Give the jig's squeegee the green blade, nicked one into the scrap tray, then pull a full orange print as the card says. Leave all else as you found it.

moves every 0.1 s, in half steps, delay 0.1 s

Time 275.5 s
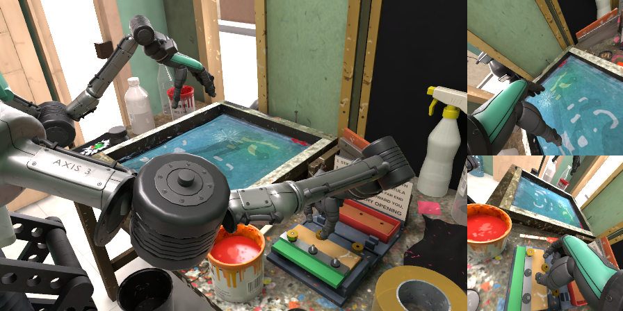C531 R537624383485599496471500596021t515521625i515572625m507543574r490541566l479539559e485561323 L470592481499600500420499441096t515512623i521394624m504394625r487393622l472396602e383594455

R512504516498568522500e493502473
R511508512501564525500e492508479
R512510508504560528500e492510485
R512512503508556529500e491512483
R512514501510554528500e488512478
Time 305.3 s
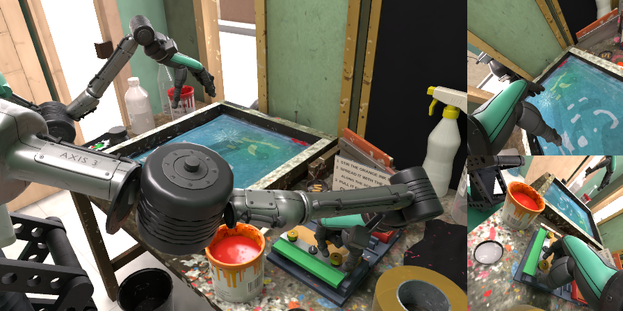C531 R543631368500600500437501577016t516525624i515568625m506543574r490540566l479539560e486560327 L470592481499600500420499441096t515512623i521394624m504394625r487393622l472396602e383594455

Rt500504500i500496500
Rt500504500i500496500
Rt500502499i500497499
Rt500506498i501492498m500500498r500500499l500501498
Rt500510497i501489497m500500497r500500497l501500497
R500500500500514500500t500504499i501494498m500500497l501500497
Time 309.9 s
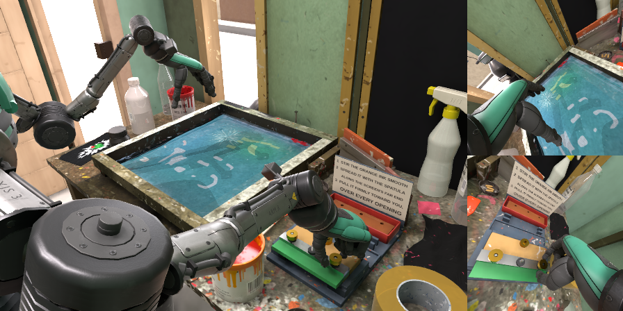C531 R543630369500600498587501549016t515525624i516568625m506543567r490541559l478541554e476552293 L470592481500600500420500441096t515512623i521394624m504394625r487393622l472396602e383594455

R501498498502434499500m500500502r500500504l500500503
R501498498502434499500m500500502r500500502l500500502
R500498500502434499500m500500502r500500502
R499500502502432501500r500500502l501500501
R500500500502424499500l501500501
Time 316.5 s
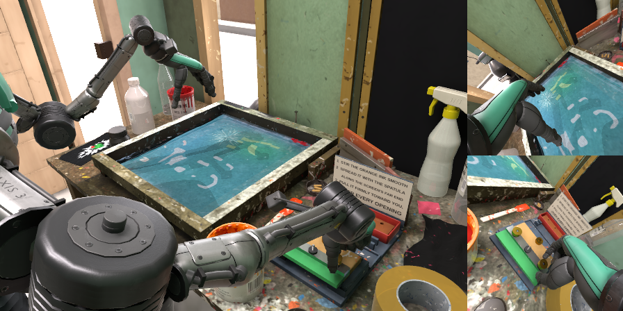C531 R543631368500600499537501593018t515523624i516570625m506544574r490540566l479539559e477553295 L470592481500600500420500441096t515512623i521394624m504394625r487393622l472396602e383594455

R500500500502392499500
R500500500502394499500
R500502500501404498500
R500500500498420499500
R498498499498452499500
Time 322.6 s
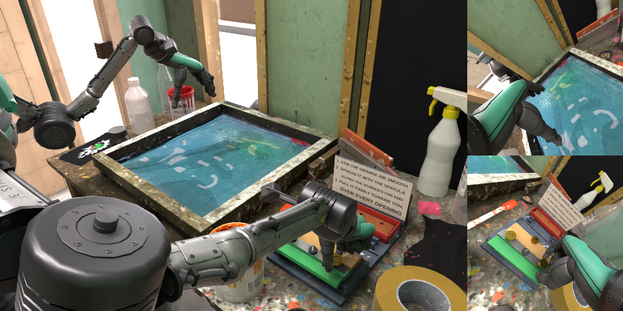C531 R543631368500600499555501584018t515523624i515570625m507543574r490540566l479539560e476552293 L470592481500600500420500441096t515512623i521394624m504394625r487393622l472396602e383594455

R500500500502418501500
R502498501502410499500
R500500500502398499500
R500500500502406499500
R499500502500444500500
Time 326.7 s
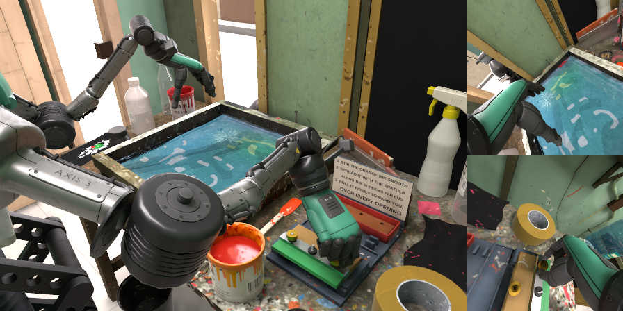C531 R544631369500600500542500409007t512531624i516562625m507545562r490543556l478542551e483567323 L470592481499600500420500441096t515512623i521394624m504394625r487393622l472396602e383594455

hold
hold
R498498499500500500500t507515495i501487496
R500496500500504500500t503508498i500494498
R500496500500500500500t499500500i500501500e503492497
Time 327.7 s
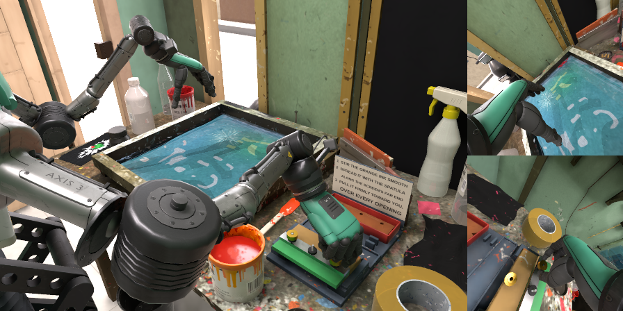C531 R543630369500600500575500434012t513528624i516565625m507545562r490543556l478542551e482565316 L470592481500600500420500441096t515512623i521394624m504394625r487393622l472396602e383594455

R498502499501406498500t502495500i499504500m500499506r500500504l501498505
R498500499502440501500t502497500m499500506r500499504l500499504e489470453
R498498501m499500506r500498506l500499503
Rm500500505r500497504l501498503
Rm500499504r500498503l501498503
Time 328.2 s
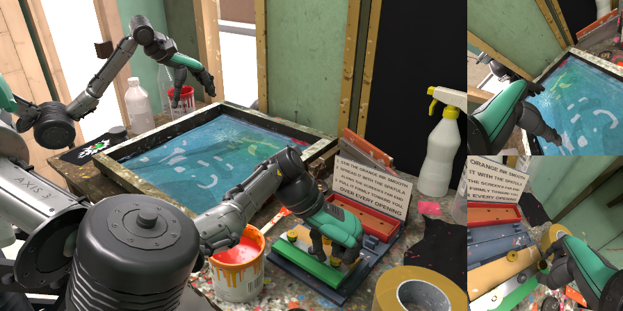C531 R543630369500600499598500481018t514523624i516570625m506544571r490541563l478540555e479558302 L470592481500600500420500441096t515512623i521394624m504394625r487393622l472396602e383594455

Rt500503500i499498500m500500503r500499503l501500504
R501500498501500498500t500505500i499495500r500500502
Rm500500501
R500500500500500500500t500504500i500494500
Rt500504500
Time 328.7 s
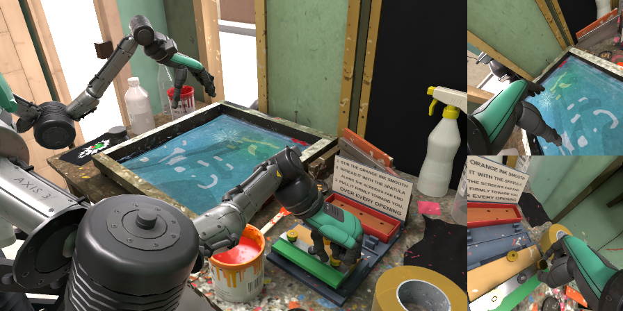C531 R543631369501600500598499481012t515528624i515566626m506544574r490540566l479539560e479558301 L470592481499600500420500441096t515512623i521394624m504394625r487393622l472396602e383594455

Rt500501500
Rt501506499i501492498m500500498r500500499l500500499
Rt501512496i502486495m500500497r500500497l500500497
R499498502500506500500t502516495i503484494m500500497
R499498502500538500500m500500497r500500497l501500497
R500498500500574500500t502516495i503484494m500500497r500500497l501501497
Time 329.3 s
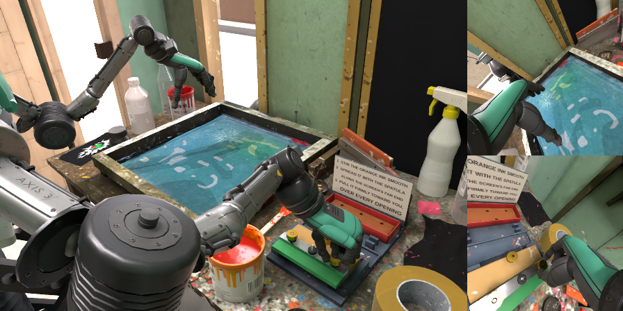C531 R543631369500600500597500477007t515531624i516562625m506544571r490540563l479539557e479558302 L470592481499600500420500441096t515512623i521394624m504394625r487393622l472396602e383594455

R502498501500592500500i502484495m500500497r500500497
R502498501498598501500t505517495m500500497r500500497l500500498
R502498501498598501500m500500497r500500497l500500498e514524594
R500498500498590501500t509516495i502486495m500500497l500500498
R498498499498558499500t511514497i501488496m500500497r500501498l500501498
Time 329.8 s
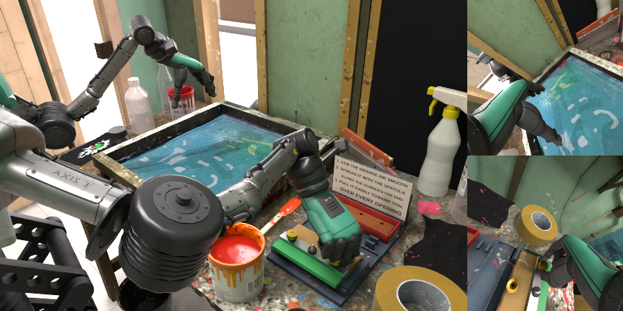C531 R544631369500600500549500413007t508531623i516561625m507544567r490540559l479540553e483566320 L470592481499600500420500441096t515512623i521394624m504394625r487393622l472396602e383594455

R498498499498524499500t512512497i500490497m500500497
Rt512510498i500492498m500501498l500501499
Rt511509498i500493498m500501498r499501499l500501499
Rt508506499i500495498m500501499
R500498500t502502500i500498500m500499500r500501500
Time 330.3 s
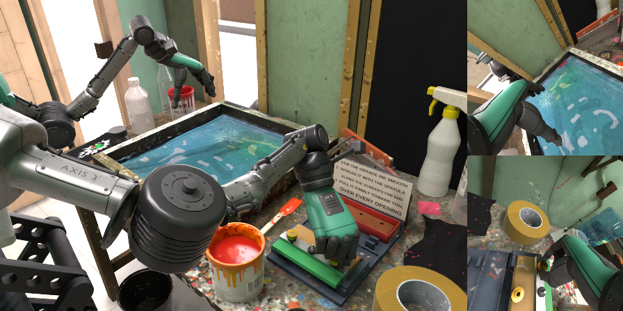C531 R543631369500600499533499406008t509530624i516562626m507545563r490541557l478541551e483567328 L470592481499600500420500441096t515512623i521394624m504394625r487393622l472396602e383594455

Rt499500500i499500500m500499501r501499501l500499501
R498496499t496499500i500501500
Rt497499499i500501499
Rt498498499i500502499
R499496498t500495500i500506500m500500502r500500501l501500501
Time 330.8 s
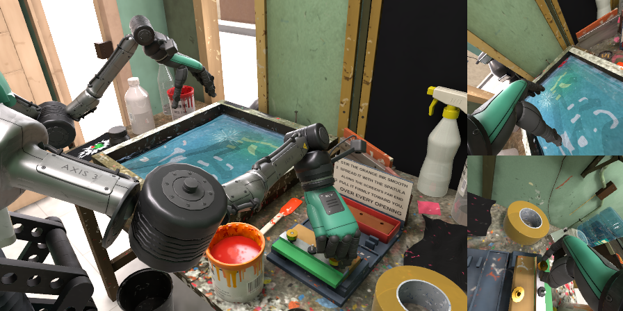C531 R544630369500600499533499406011t509528624i516564625m507544564r491540558l478540552e483567328 L470592481499600500420499441096t515512623i521394624m504394625r487393622l472396602e383594455

R501492498t503495500i499507500m500499506r499500503l501498502
R500488500500494500500t505497500i500504500m500499507r499499504l501499505
R500484500502464501500t505499500i500501500m500500506r499500506
R500482500502432501500t503500501m500501505r500501504l500500503
R499484498500408500500m500500502r500501503l500500502
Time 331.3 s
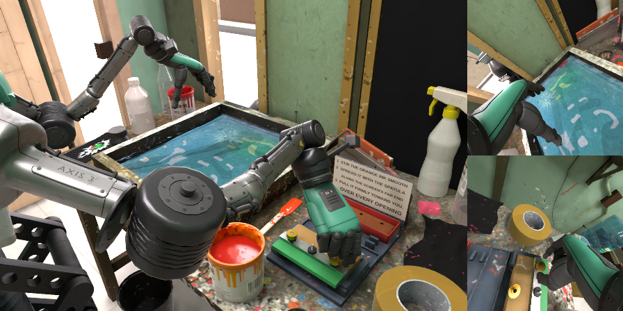C531 R544628369500600500548500412018t514523624i515570625m507543571r490540563l479539557e483566324 L470592481499600500420499441096t515512623i521394624m504394625r487393622l472396602e383594455

R496486499500396500500m500500502r500500502l500500502e487460404
R496486505502392499500e484454408
R496488513502390501500l500500501e480456419
R497492524502390501500
R499494531502392501500
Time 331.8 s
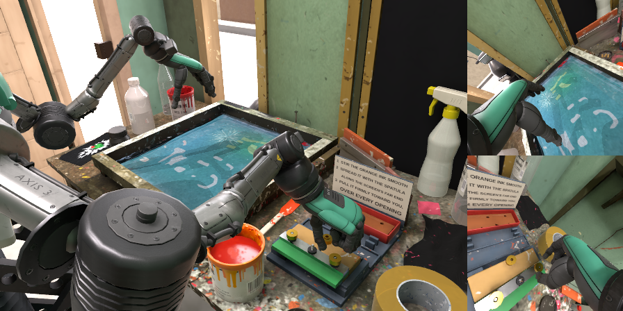C531 R543624371500600499599500488018t514523625i515570625m507543574r490540566l479539559e480557302 L470592481499600500420499441096t515512623i521394624m504394625r487393622l472396602e383594455

R499496531504398501500
R500498529504404501500e498478487
R502498528504412499500
R505496526504420499500
R503498524502424501500
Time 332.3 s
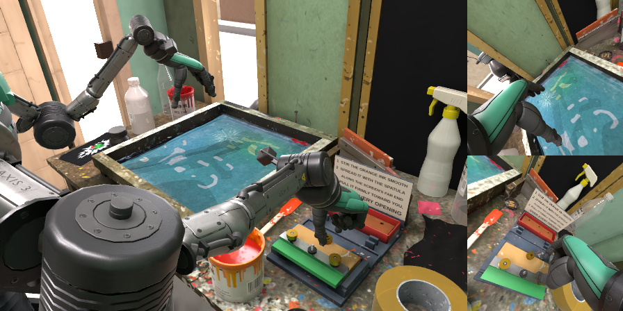C531 R543624378500600499573501568018t514523625i515570625m507543574r490540566l479539559e478551296 L470592481500600500420500441096t515512623i521394624m504394625r487393622l472396602e383594455

R503496524502422501500
R503496524502420499500
R502498521504416499500
R501498517502406499500
R500498515502402499500
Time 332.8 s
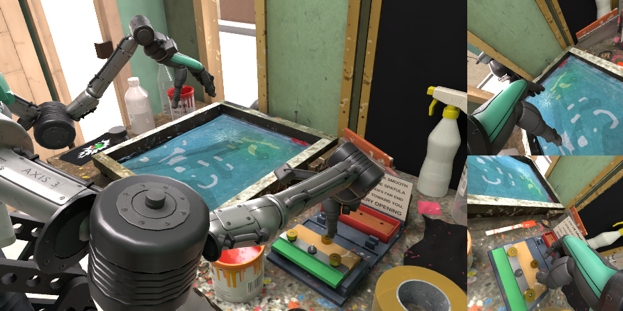C531 R543624384500600499510501599018t514523625i515570625m507543574r490540566l479539559e482556306 L470592481499600500420500441096t515512623i521394624m504394625r487393622l472396602e383594455

R499498510502434499500
hold
R501500496498496499500
hold
R500500500500500500500
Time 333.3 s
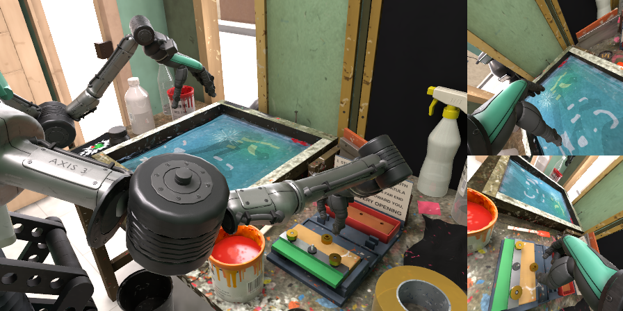C531 R543624385500600500472500596018t514524625i515570625m507543574r490540566l479539559e485559320 L470592481499600500420500441096t515512623i521394624m504394625r487393622l472396602e383594455

hold
hold
Rt500496500i499505501
Rt500486502i499517502
Rt500474501i499528500
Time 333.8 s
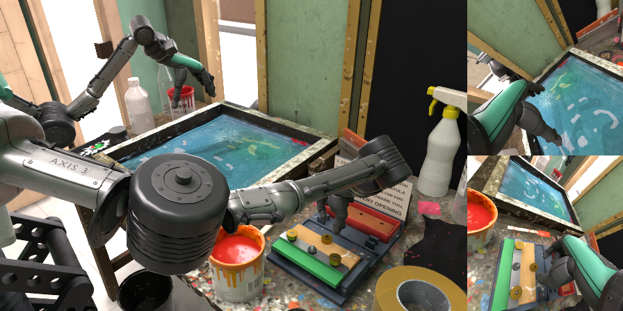C531 R543624385500600500472500596022t514521625i515574626m507543574r490540566l479539559e485559320 L470592481499600500420499441096t515512623i521394624m504394625r487393622l472396602e383594455

Rt501470498i501528497
Rt501479496
hold
hold
Ri500503499
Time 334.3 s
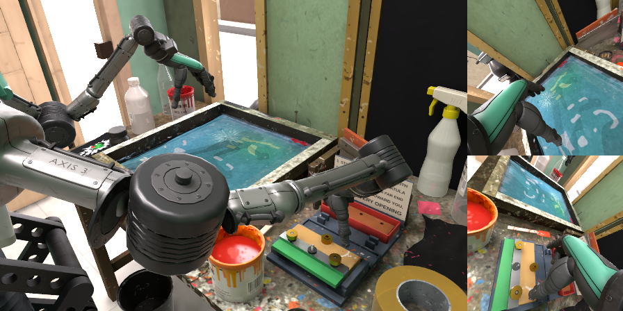C531 R543624385500600500472500596069t515489623i515603625m507543574r490540566l479539559e485559320 L470592481499600500420499441096t515512623i521394624m504394625r487393622l472396602e383594455

Rt500501501i500499500
Rt500512502i500493501
R500502500t500516501i500488501
R500506500t500514498i500486496
R498512499t500510492i500488491
R498514499t500511485i500488484
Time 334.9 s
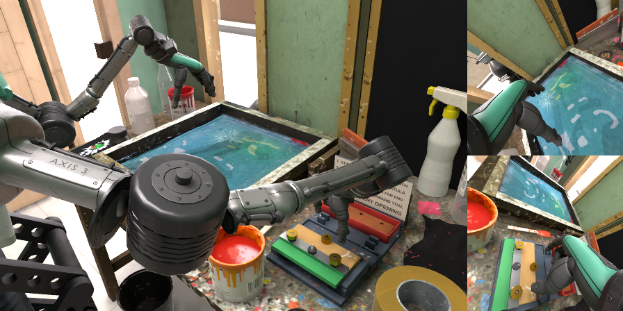C531 R544625385500600500472500596049t515503624i516591625m507543574r490540566l479539559e485559320 L470592481499600500420500441096t515512623i521394624m504394625r487393622l472396602e383594455

R500516500t501509485i501490486
R500516500t501510490i501490492e502500507
R500516500t500506497i499502501
R500514500t500504498i500499499m500500499r500500499
R498516499t500502499i501496499m499500500r500500501
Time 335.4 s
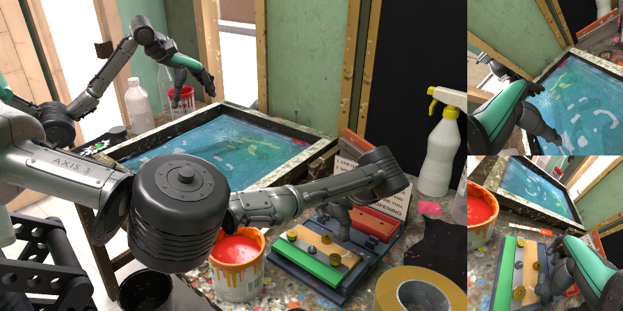C531 R543629385500600500472500596025t516519607i516575609m507543574r490540566l479539559e485560322 L470592481499600500420500441096t515512623i521394624m504394625r487393622l472396602e383594455

R498512499t501503499i501498498r500500501
R500508500i500496500m500500501
R500504500t500499500i500498500r500500499
Rt500502499i501494498m500500498r500500498l500500499
Rt500502500i500499500m500501500r500500499l501500500
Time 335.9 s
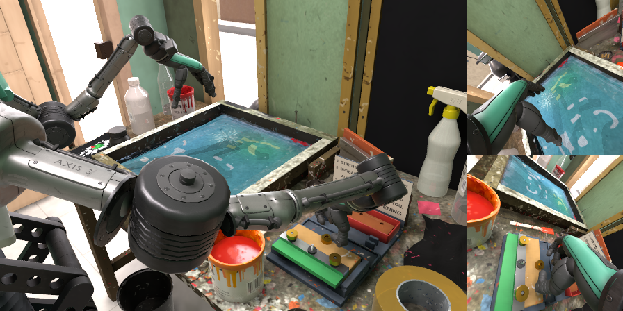C531 R543632385500600500472500596021t517522606i517571608m506543574r490540566l479539559e485561323 L470592481499600500420500441096t515512623i521394624m504394625r487393622l472396602e383594455

R500498500i500497499m500500499
Ri500502501m500500501r500500501l500500501
hold
Rm500500501
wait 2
R500504500
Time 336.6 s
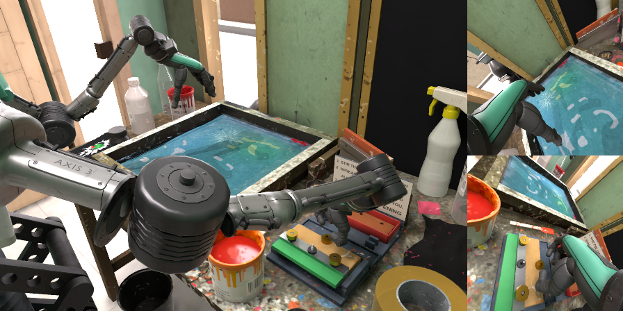C531 R543632385500600500472500596018t517524606i517571608m506544574r490540566l478539560e485561323 L470592481499600500420499441096t515512623i521394624m504394625r487393622l472396602e383594455

R499510502502500501500
R497520503504500501500
R497526503504500501500
R498526501
R500518500502500501500
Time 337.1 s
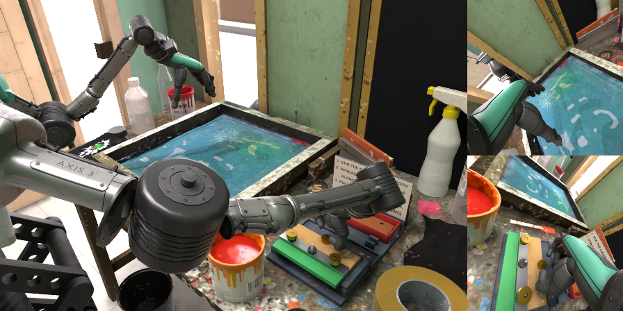C531 R543635386499600502472498596018t517524606i517571608m506544574r490540566l478539560e485563324 L470592481499600500420500441096t515512623i521394624m504394625r487393622l472396602e383594455

R500508500
hold
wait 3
R500500500
R500502500
R499504502
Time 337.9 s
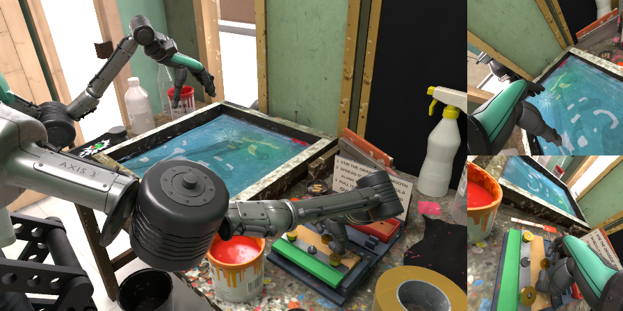C531 R543638386499600502472498596018t517524606i517571608m506544574r490540566l478539560e484565326 L470592481499600500420500441096t515512623i521394624m504394625r487393622l472396602e383594455

R500504500
R500504500
R498504499
R500500500t500499500
hold
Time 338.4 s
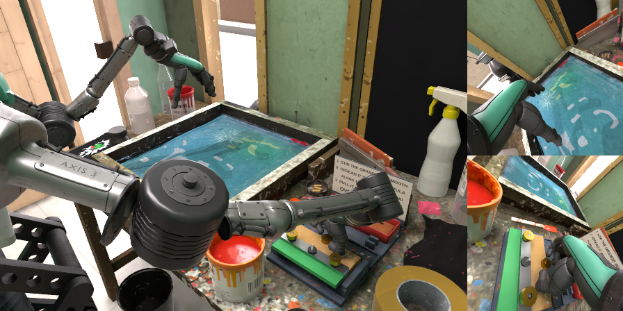C531 R543639386499600502472498596018t517524606i517571608m506544574r490540566l478539560e484565327 L470592481500600500420500441096t515512623i521394624m504394625r487393622l472396602e383594455

Rt500499501
hold
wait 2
Rt500501500i500499500
R498500499t500505500i500495500
hold
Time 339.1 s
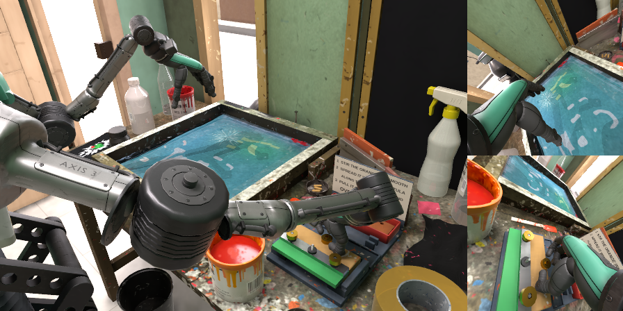C531 R543639386499600502472498596018t517524606i517570608m506544574r490540566l478539560e484565327 L470592481499600500420500441096t515512623i521394624m504394625r487393622l472396602e383594455

Ri500495500
Rt501502500i501495500
Ri501495500
Rt501502500i501495500
Rt500499500i500499500
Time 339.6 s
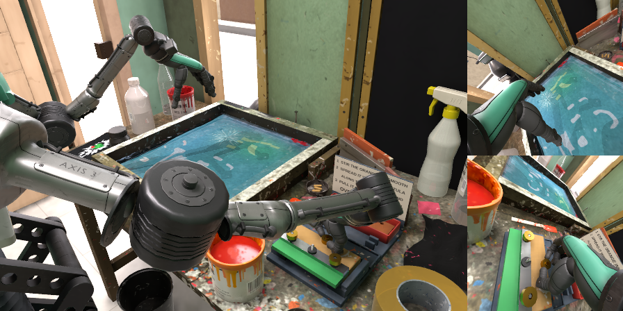C531 R543639386499600502472498596010t517528606i518563608m506544574r490540566l478539560e484565326 L470592481499600500420500441096t515512623i521394624m504394625r487393622l472396602e383594455

Rt500502499i500498499m500500498r500500498l501500499
R500502500t500503498i500497497m500500497r500500497l501500497
Rm500500497r500500497
R500500500t500504499i501495498m500500497r500500497l501500497
Rm500500497r500500497
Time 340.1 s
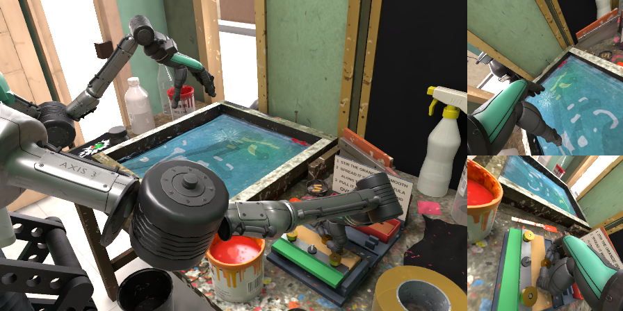C531 R543639386499600502472498596008t517530606i518562607m506544571r490540563l479539557e484565327 L470592481499600500420500441096t515512623i521394624m504394625r487393622l472396602e383594455

Rm500500497r500500497l500500498
Ri501494498m500500497r500500497l500500498
R500502500
Rm500500497r500501497l500501498
hold
Rm500500497l500501498
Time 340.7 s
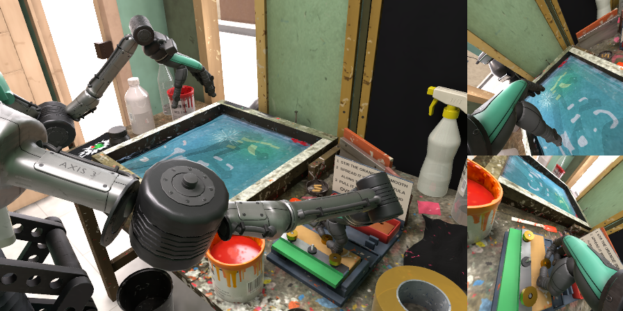C531 R543639386499600502472498596008t518530606i518562608m506544566r490540559l479540553e484565327 L470592481500600500420500441096t515512623i521394624m504394625r487393622l472396602e383594455

hold
Rm500501498r500501499l500501499
hold
R500500500
R500496500r499502499l500501499
R500488500
R500478500
